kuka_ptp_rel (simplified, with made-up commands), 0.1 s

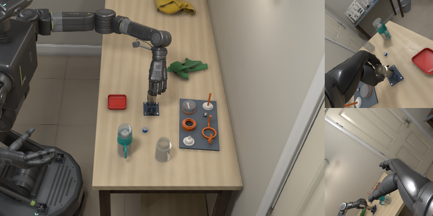R joints -4 35 77 131 98 -75 76, 295 -435 1181, 64 77 7, 77 -64 -3, 96, tips 15 -12 123, 21 106 124, 4 106 125, -13 107 122, -28 104 102. L joints 90 22 -72 55 107 -79 -55, 599 83 976, 0 0 -100, -6 100 0, 27, tips 15 -27 124, 21 -70 125, 4 -68 125, -13 -63 122, -28 -64 109. Torso joints 259. Base. Camera 718 -1328 2356, -3 69 -73, 99 12 7

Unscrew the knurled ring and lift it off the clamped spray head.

L: PTP_REL {A1 -0.12, A2 0.75, A3 -0.15, A4 1.72, A5 -0.56, A6 1.07, A7 2.29}
L: GRIP(11.9)
L: SET_thumb({thumb_x 0.8, thumb_y -2.4, thumb_z -1.6})
L: SET_index({index_x -0.2, index_y 1.8, index_z -0.7})
L: SET_middle({middle_x -0.7, middle_y 1.4, middle_z -0.4})
